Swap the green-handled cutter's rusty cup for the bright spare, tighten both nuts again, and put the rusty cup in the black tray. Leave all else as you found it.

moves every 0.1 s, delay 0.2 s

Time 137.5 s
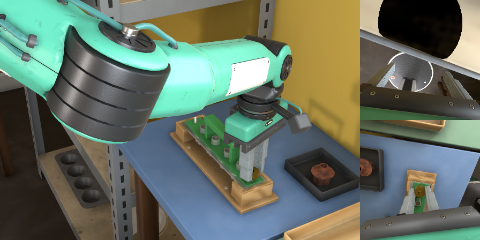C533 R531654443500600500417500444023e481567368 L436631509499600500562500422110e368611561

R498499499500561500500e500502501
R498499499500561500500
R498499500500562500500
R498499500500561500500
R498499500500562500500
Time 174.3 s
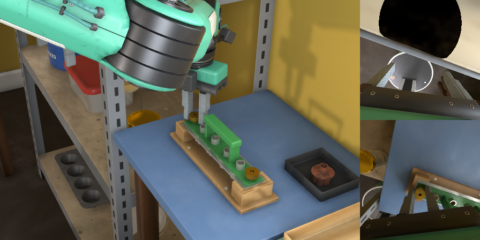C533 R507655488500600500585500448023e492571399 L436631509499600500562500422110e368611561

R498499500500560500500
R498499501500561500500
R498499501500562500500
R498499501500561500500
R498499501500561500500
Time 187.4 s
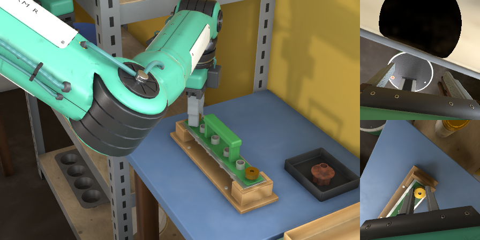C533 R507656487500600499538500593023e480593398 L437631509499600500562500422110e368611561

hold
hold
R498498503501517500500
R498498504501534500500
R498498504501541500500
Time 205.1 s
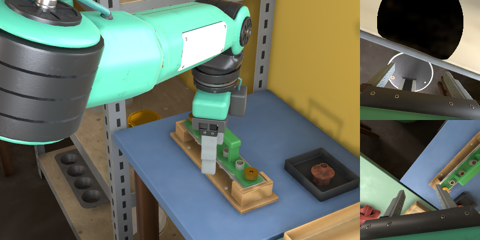C533 R512633426500600500520500598068e470551346 L436631509499600500562500422110e368611561

hold
hold
hold
hold
hold
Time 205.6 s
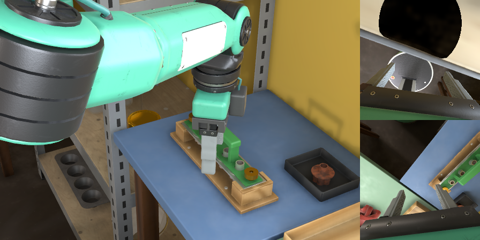C533 R512633426500600500520500598068e470551346 L436631509499600500562500422110e368611561

done
